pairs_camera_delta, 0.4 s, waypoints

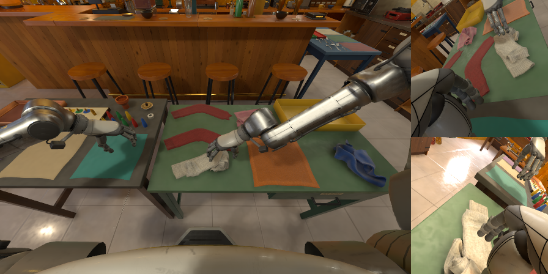R 78 91 608, -3 64 77, -100 0 -5, 92, tips 10 -2 135, 25 106 136, 7 107 136, -11 106 131. L -342 39 562, 0 64 77, -87 38 -32, 69, tips 12 -8 134, 25 -94 135, 7 -93 135, -11 -94 131. Base. Head 0 50. Camera 1397, 0 -64 -77

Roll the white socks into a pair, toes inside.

R: position x=+1 y=+27 z=+32 rotation rx=+0.1 ry=-0.2 rz=+0.1 grip=-3 thumb thumb_x=+0 thumb_y=+0 thumb_z=+0 index index_x=+0 index_y=-2 index_z=+0 middle middle_x=+0 middle_y=-3 middle_z=+0 ring ring_x=+0 ring_y=+1 ring_z=+0 | L: position x=+1 y=+0 z=+0 grip=+1 thumb thumb_x=+0 thumb_y=+0 thumb_z=+0 index index_x=+0 index_y=+0 index_z=+0 middle middle_x=+0 middle_y=+0 middle_z=+0 ring ring_x=+0 ring_y=+0 ring_z=+0 | base forward=+0 left=+0 turn_left=+0.0
